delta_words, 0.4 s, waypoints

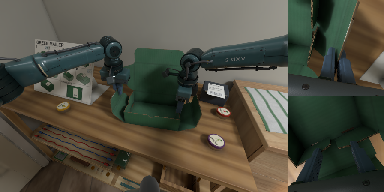R 156 346 381, 1 100 8, 36 -8 93, 52. L -118 320 445, -3 99 15, -98 -5 18, 7. Base. Head 2 38. Camera 423, 0 61 79, 100 0 0

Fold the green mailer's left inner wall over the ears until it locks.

R right 2 down 12 near 2 tipaway 0 open 1 L left 3 down 2 away 2 tipright 1 open 25 B500500500 E501500
